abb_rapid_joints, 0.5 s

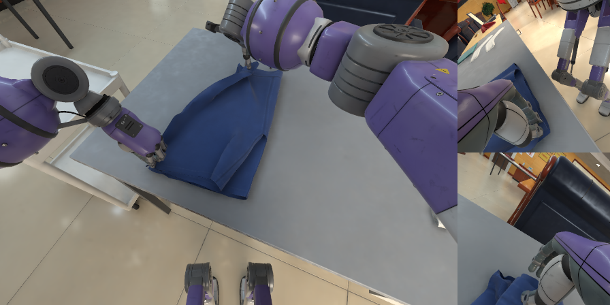R joints 113 6 -90 49 -145 73 -96, 744 -80 820, 15 -9 -98, 85 -50 18, 31, tips 15 24 124, 21 70 126, 4 70 125, -13 69 122. L joints 70 59 -43 114 97 -85 -67, 388 194 787, 3 7 -100, 35 93 7, 0, tips 17 -42 123, 22 -54 127, 4 -48 125, -12 -47 121. Torso joints 327. Base. Head 0 60. Camera 180 0 1190, 50 0 -87, 0 -100 0
T_ROB_R: MoveAbsJ [112.7,6.0,-90.0,48.7,-144.5,73.1,-95.5], vmax, fine, tool0;
T_ROB_R: g_MoveTo 31.2;
T_ROB_R: Set_thumb [15.3,23.7,124.2];
T_ROB_R: Set_index [21.2,70.1,125.6];
T_ROB_R: Set_middle [3.8,69.7,125.0];
T_ROB_R: Set_ring [-12.8,69.3,121.9];
T_ROB_L: MoveAbsJ [69.5,58.8,-43.1,114.4,96.8,-85.0,-67.0], vmax, fine, tool0;
T_ROB_L: g_MoveTo 0.0;
T_ROB_L: Set_thumb [17.3,-41.9,123.2];
T_ROB_L: Set_index [22.2,-53.6,126.7];
T_ROB_L: Set_middle [4.1,-48.3,124.9];
T_ROB_L: Set_ring [-12.4,-46.9,121.5];
Set_torso [327.3];
Set_base [0.0,0.0,0.0];
Set_head [-0.1,60.1];

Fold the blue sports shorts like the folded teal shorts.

T_ROB_R: MoveAbsJ [112.9,3.5,-89.9,45.0,-144.2,72.3,-96.5], vmax, fine, tool0;
T_ROB_R: g_MoveTo 30.3;
T_ROB_R: Set_thumb [15.3,23.9,124.3];
T_ROB_R: Set_index [20.9,70.2,125.2];
T_ROB_R: Set_middle [3.7,70.0,124.9];
T_ROB_R: Set_ring [-13.3,70.2,122.3];
T_ROB_L: Set_thumb [21.6,-81.3,98.4];
T_ROB_L: Set_index [17.5,-22.4,110.4];
T_ROB_L: Set_middle [5.5,-36.3,118.2];
T_ROB_L: Set_ring [-12.1,-47.1,122.0];
Set_head [-0.1,60.0];
